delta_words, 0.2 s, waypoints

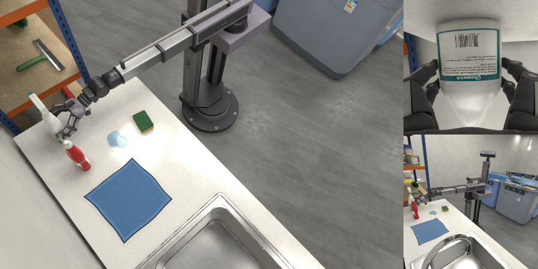R -536 1153 602, -71 34 -62, 65 -2 -76, 98, tips 18 -59 148, 18 55 147, -18 55 147, -18 -57 147. Camera 1235, 7 89 45, 100 -8 0

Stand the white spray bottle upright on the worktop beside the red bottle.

R down 2 tipaway 0 open 2t500498500i500502500m500500500r500500500
